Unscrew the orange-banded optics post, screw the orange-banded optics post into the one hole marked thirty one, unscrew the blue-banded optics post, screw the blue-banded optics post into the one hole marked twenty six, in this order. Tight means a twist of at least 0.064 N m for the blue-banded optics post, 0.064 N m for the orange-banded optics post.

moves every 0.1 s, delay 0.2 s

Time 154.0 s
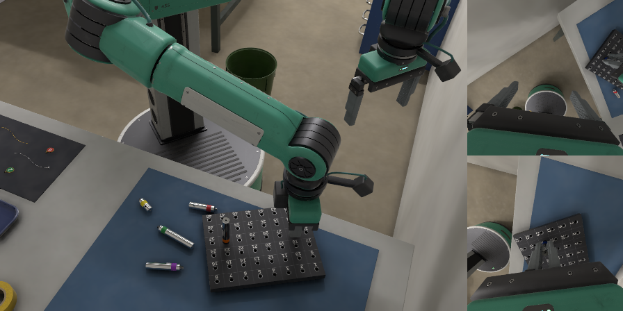C549 R533673358500600501483501401012e454593400 L571638398500600500410499456110e606594484

hold
R499498500500500500510
R499498500500500500508
hold
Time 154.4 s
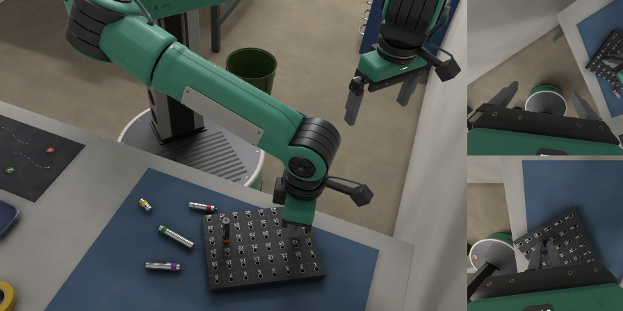C549 R533673357500600501478501403015e454593400 L571638398500600500410499456110e606594484

R499499502
R499499502500495500500
R499499501500475500500
R499499501500453500500e504506501
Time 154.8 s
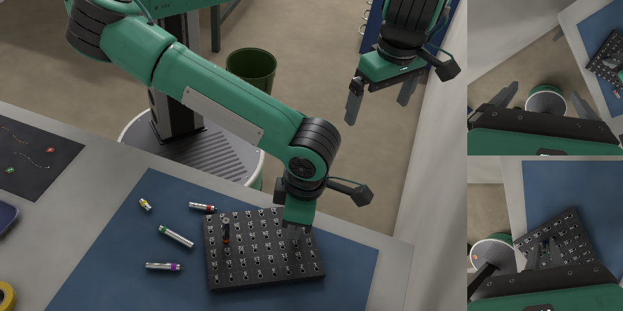C549 R533672357500600501480501402020e454593400 L571638398500600500410499456110e606594484

R499499501500442500500
R499499501500440500500
R498500501500440499500
R498499501500440499500
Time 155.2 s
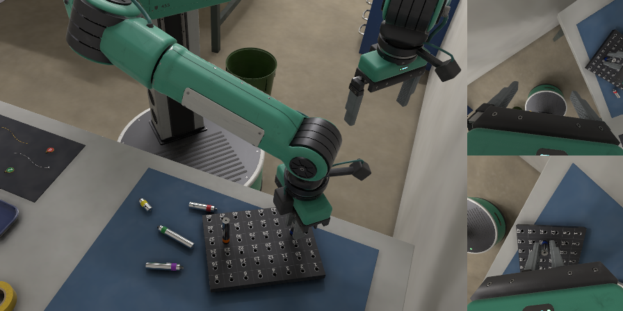C549 R534672357499600502555502417020e454595400 L571638398500600500410499456110e606593484

R499499501500440500500
R499499501500440500500
R499499501500440499500
R499499501500440499500
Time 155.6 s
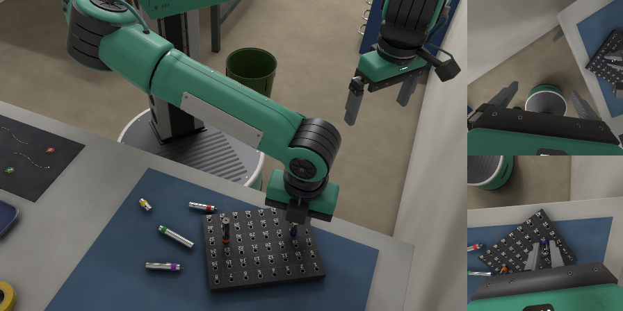C549 R533673357499600502600501491020e453597400 L571638398500600500410499456110e606593484

R499499501500441500500
R499499501500440500500
R499499501500439499500
R498499501500440499500
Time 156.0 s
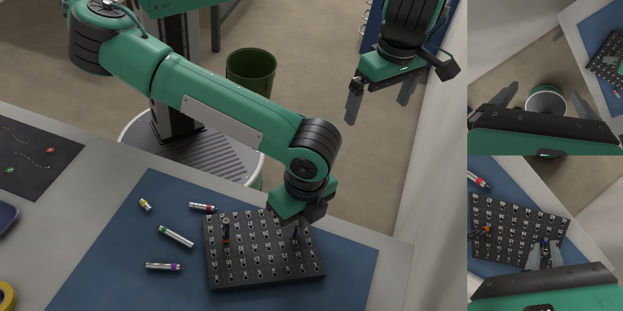C549 R534672357499600502569500572020e452600400 L571638398500600500410499456110e606593484

R498499501500440500500e505504501
R499499501500440500500
R500499501501440499500
R499500501501440499500
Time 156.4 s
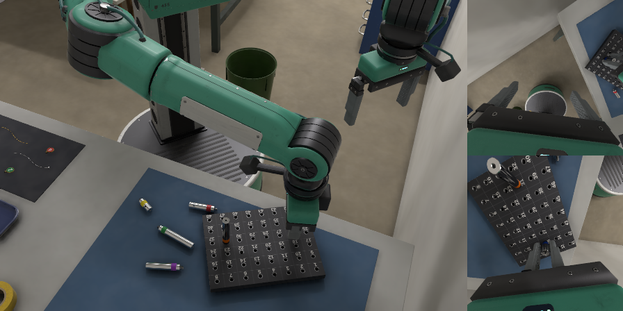C549 R533672357499600501486499599020e452600399 L571638398500600500410499456110e606593484

R499499501500440500500
R499499501500440500500
R499498501500440499500
R499499501500440499500
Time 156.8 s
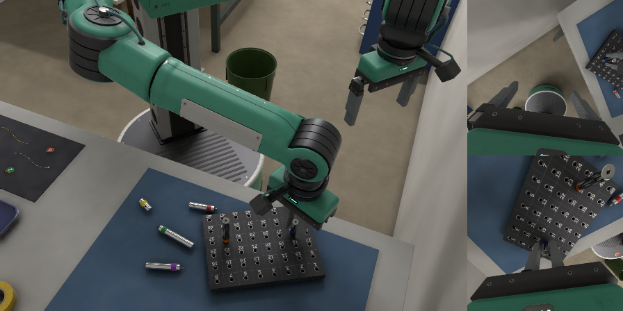C549 R533673357499600501414498551020e452602399 L571638398500600500410499456110e606593484

R499499501500440500500
R499499501500441500500
R499499501500440500500
R499500501500445500480
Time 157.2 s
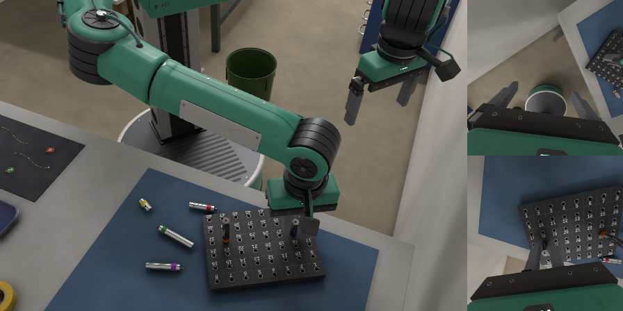C549 R533672357499600501407500464020e451603399 L571638398500600500410499456110e606593484

R499499501500465500500
hold
R499498501500498500500
R499498501500504500500
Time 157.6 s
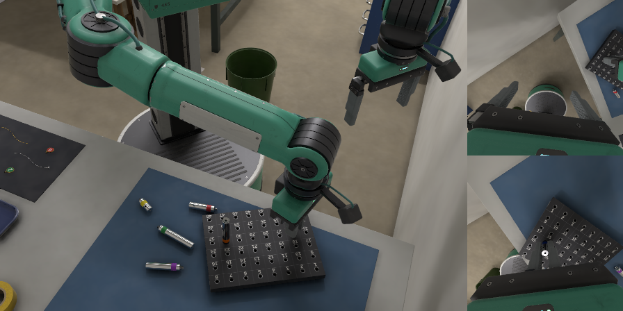C549 R534673357499600501438500422012e451604399 L571638398500600500410499456110e606593484

R499498501500525500500
R499498501500548500500e506497501
R498498501500558500500
R499498501500560501500
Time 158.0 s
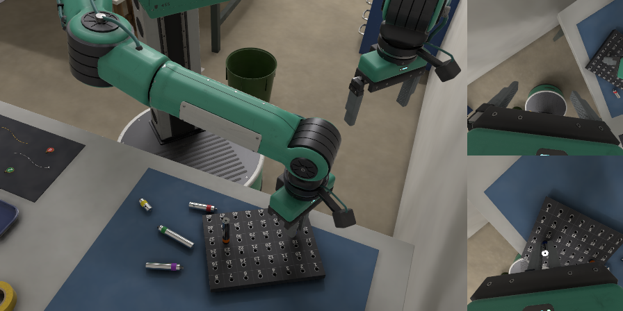C549 R533673357499600501414500449012e451603399 L571638398500600500410499456110e606593484

R499498501500559501500
R499498501499559500500
R499498501499560501500
R499498501500560501500
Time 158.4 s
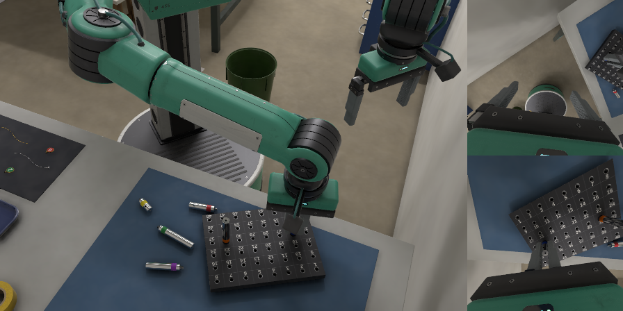C549 R533673358499600501406499535012e451602399 L571638398500600500410499456110e606594484

R499498501500560501500 L499499501
R499498501500560501500
R499498501500560501500e507497503
R499498501500560501500
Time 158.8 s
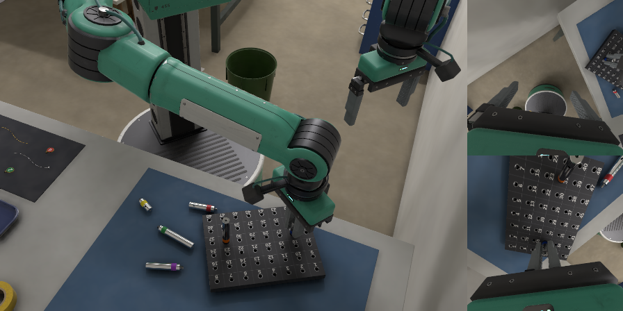C549 R533673358499600502469498595012e451602399 L571638398500600500410499456110e606594484

R499498501500560501500
R499498500500560501500
R499498500500560501500
R499498500500561501500
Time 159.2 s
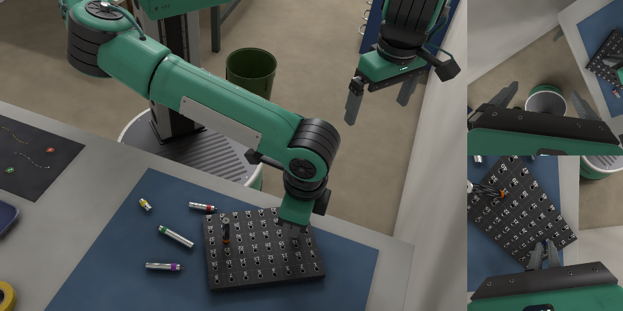C549 R533673358500600502554499584012e452600399 L571638398500600500410499456110e606594484

R499498500500560500500
R499498501500561500500
R498498502500561501500e506495503
R499498502500561500500
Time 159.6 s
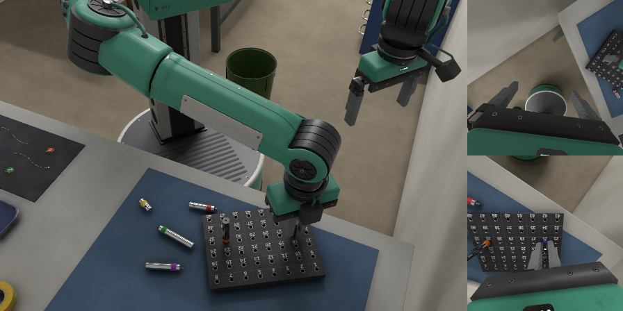C549 R533673357500600501599500510012e452598400 L571638398500600500410499456110e606594484

R499498502500559500500
R499498501500560501500
R499499501500561501500
R500499501500559501500
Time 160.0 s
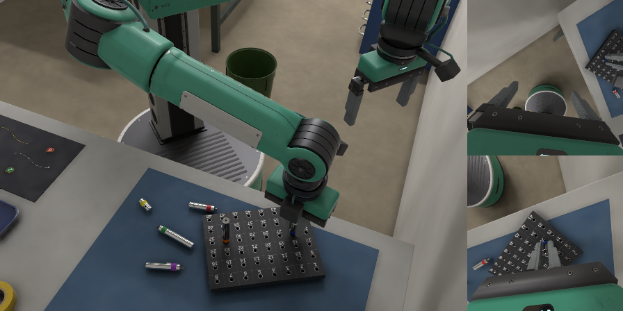C549 R533673357500600502570501428013e453595400 L571638398500600500410499456110e606593484

R500499501500553501500
R500499501500544500500
R499499500500533500500
R499499500500522500500
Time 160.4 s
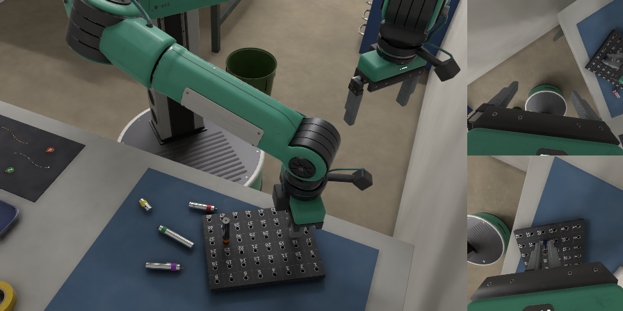C549 R533673358500600501499501400012e454594400 L571638398500600500410499456110e606593484

R499499501500512500500
hold
hold
hold
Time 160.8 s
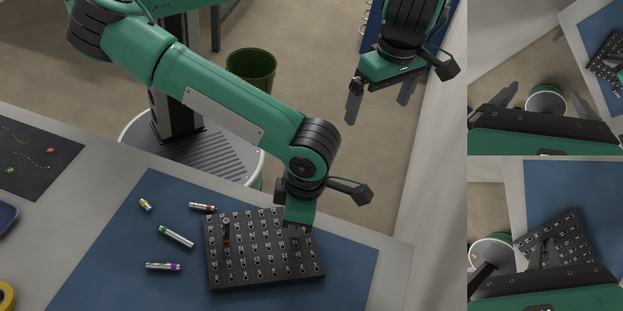C549 R533673358499600501479501402012e454593401 L571638398500600500410499456110e606593484

R499499501500500500516
hold
hold
R499499501
R499494501500493500500
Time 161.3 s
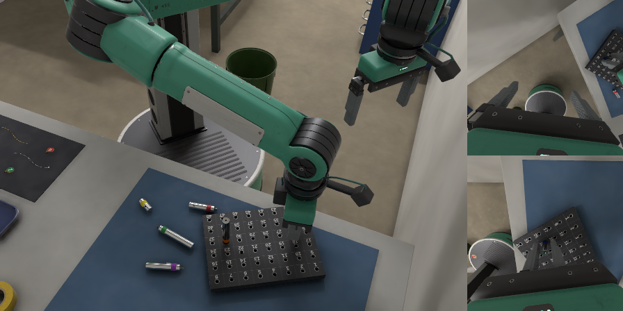C549 R533673357499600501479501402028e454593401 L571638398500600500410499456110e606593484

R499486501500480500500
R498475501500472500500
R497466502500469500500
R491463507500468499500
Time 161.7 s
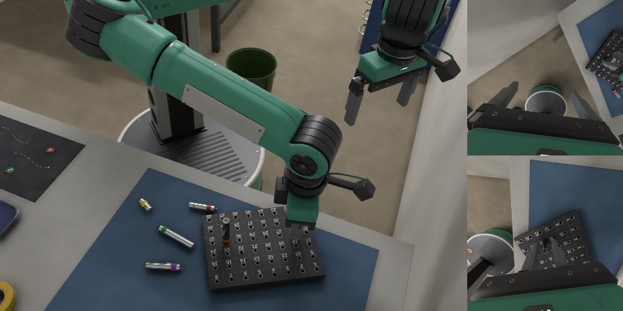C549 R533669357499600501498501400028e453591400 L571638398500600500410499456110e606593484

R479469515500468500500
R468479521500468500500e461480493
R462491526501468500500e456486493
R460503527501468500472e454493494
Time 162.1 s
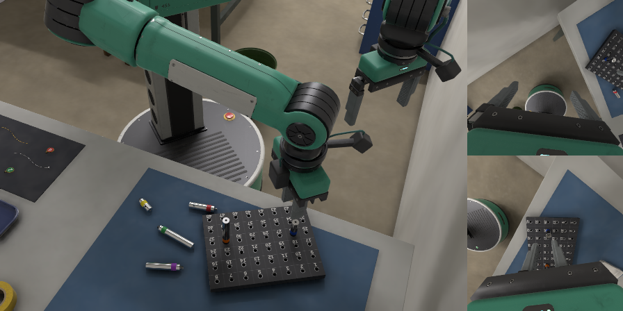C549 R528655361499600501544501410028e441582398 L571638398499600500410499456110e606594484

R461512526501468500500
R469520521501469500500
R481527514500468500500
R491527507500468500500
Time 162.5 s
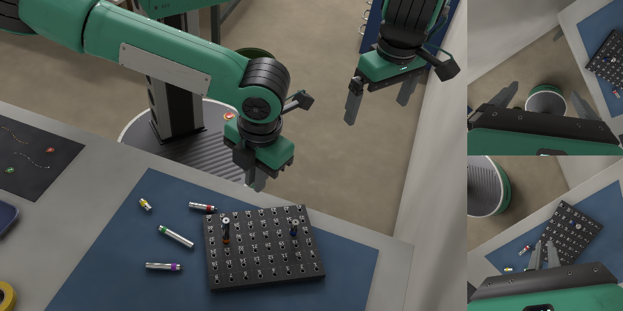C549 R513657371500600501577501436000e426579396 L571638398500600500410499456110e606594484

R497523503501468500500
R499515501501469500500
R499510501500468500500
R499505501499475500500
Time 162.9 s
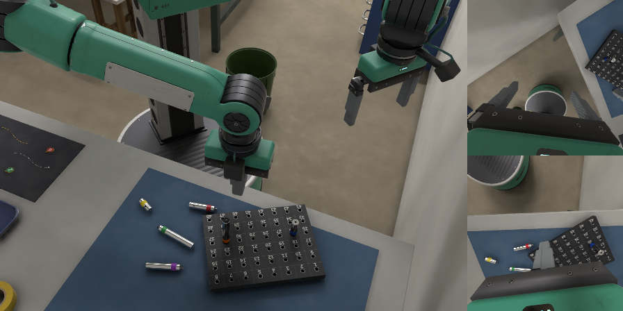C549 R508668374500600502599501485000e421587394 L571638398500600500410499456110e606594484

R500502502500489500500
R500499501500497500500
hold
hold
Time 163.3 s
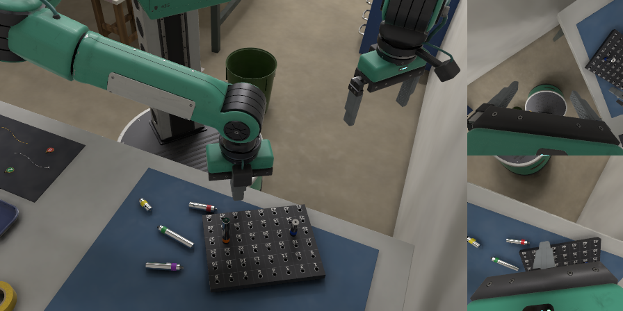C549 R508671375499600502599501514000e421589394 L571638398500600500410499456110e606594484

hold
R499503501
R499508500
R499514500
R500516500
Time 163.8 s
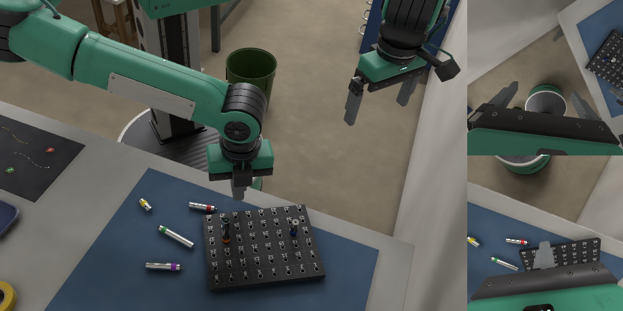C549 R508672375499600502599501514000e421590394 L571638398500600500410499456110e606594484

R500514501e505505500
R500508500e504504500
R501502497e504504500
R503500494
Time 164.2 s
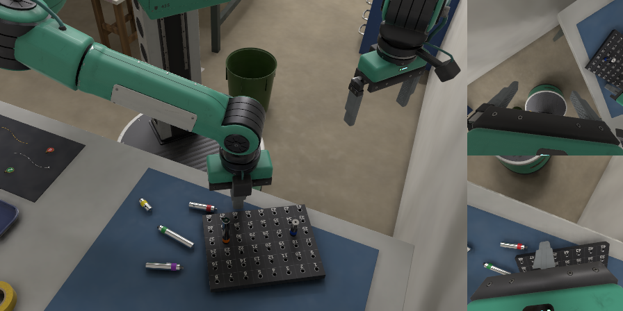C549 R508678374499600502599501514000e422592394 L571638398500600500410499456110e606594484

R505499490
R507499487
R509499480
R511499474
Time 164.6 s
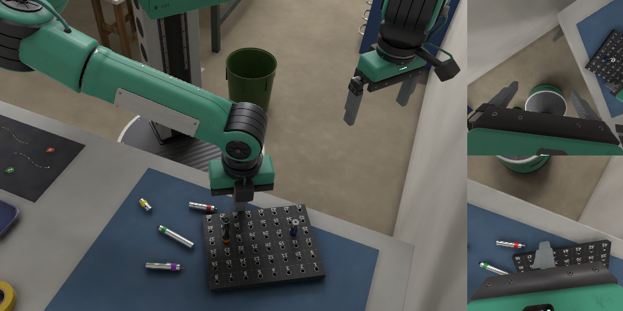C549 R509679372498600503599501514000e425594394 L570638398500600499410499456110e606594484

R512499472
R511499472
R508498475
R505498485
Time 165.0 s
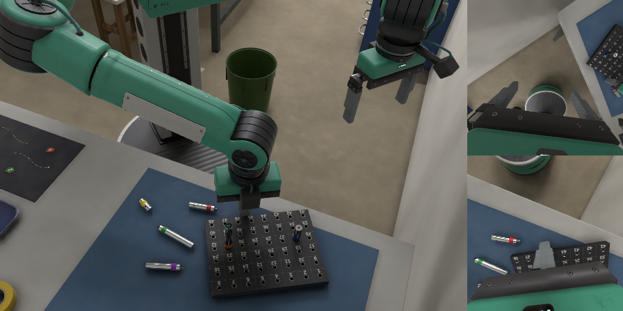C549 R512679367498600505599502514000e430596394 L571638399500600499410499456110e606594484

hold
hold
hold
hold
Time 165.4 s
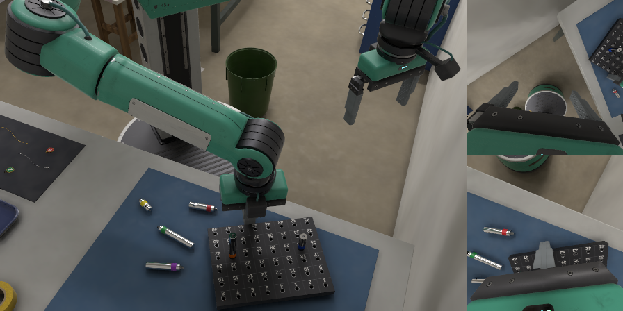C549 R513679365498600505599502514000e431597394 L571638398500600499410499456110e606594484

hold
R498496496
R497493499
R496485501
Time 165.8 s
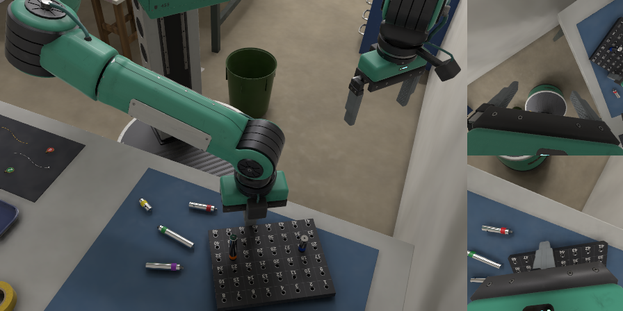C549 R514679364498600504599501514000e431596394 L571638398500600500410499456110e606594484

R496475502
R498467503 L499498502
R499463503
R499457502
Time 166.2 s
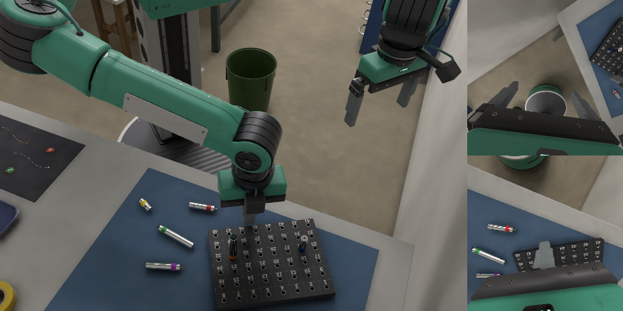C549 R513672365499600502599501514000e427591394 L571638398500600500410499456110e606594484

R499454501500500500540
R500455501500500500540e502480504 L499499501
R499459501500500500540e502481504
R500468501500500500540e502486504
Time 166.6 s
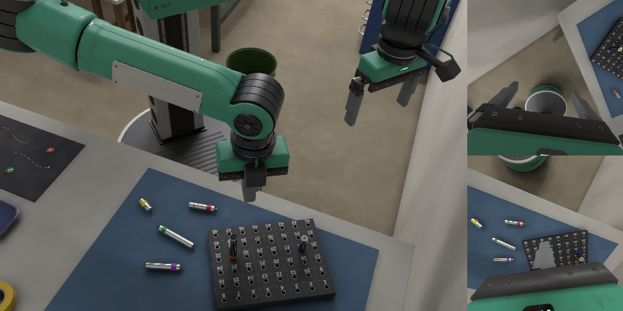C549 R512654365499600502599500514008e425582396 L571638398500600500410499456110e606594484

R500478501500500500540
R500488501500500500540
R499493500500500500531
hold
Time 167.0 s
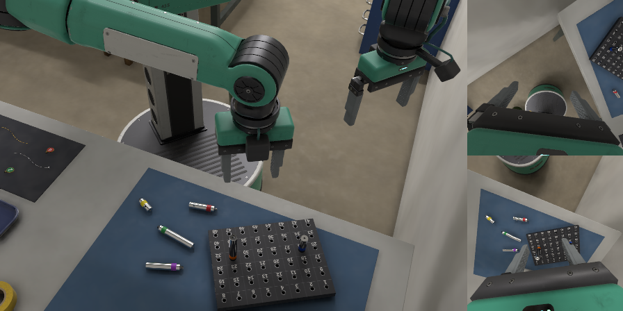C549 R512642365499600501599500514089e425577397 L571638398500600500410499456110e606594484

hold
hold
hold
hold
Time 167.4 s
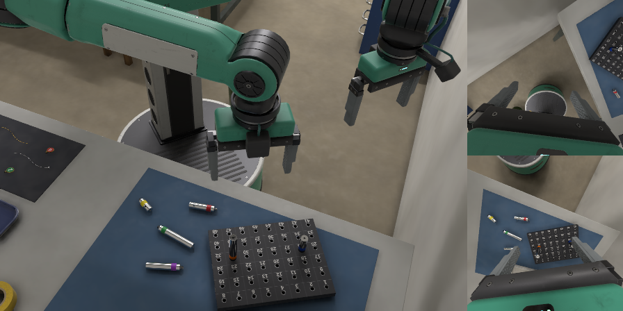C549 R512641365499600502599500514110e425576397 L571638398500600500410499456110e606594484

hold
hold
hold
hold
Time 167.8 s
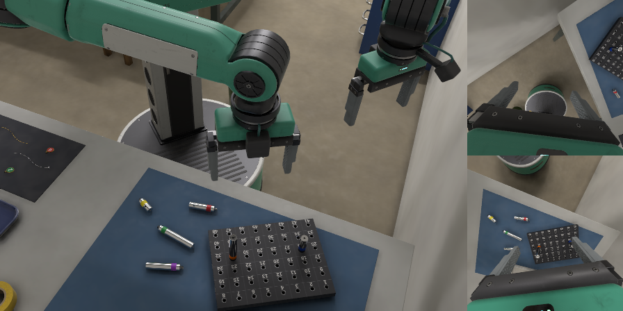C549 R512641365499600502599500514110e425577397 L571638398500600500410499456110e606594484

hold
hold
hold
hold
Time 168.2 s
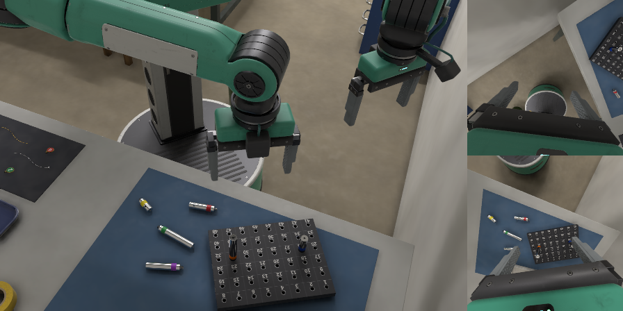C549 R512641365499600502599500514110e425577397 L571638398500600500410499456110e606594484

done
